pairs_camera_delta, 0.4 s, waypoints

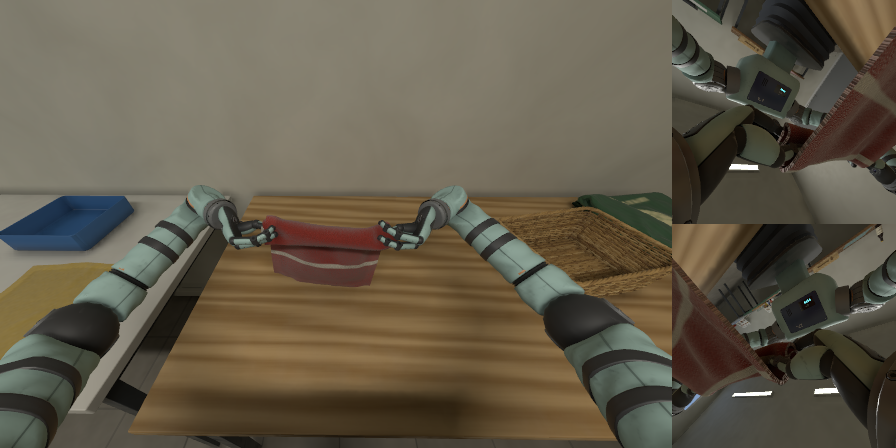R 88 9 432, -98 -13 -14, 1 68 -73, 0, tips 27 47 101, 17 60 105, 4 33 102. L -123 10 431, 98 -13 -12, 0 -69 73, 1, tips 20 -32 104, 18 -48 106, 6 -44 104. Base. Head 0 30. Camera 543, 0 -77 -64

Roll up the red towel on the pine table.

R: position x=+2 y=+6 z=+4 rotation rx=+17.0 ry=-0.2 rz=-0.4 thumb thumb_x=-9 thumb_y=+24 thumb_z=-16 index index_x=+1 index_y=-20 index_z=-7 middle middle_x=+1 middle_y=-6 middle_z=-4 | L: position x=+1 y=+6 z=+3 rotation rx=+16.8 ry=-0.1 rz=+0.2 grip=-1 thumb thumb_x=-3 thumb_y=-32 thumb_z=-18 index index_x=-3 index_y=+25 index_z=-13 middle middle_x=-2 middle_y=+8 middle_z=-6 | base forward=+0 left=+0 turn_left=+0.0 | head pan=+0.0 tilt=+0.1
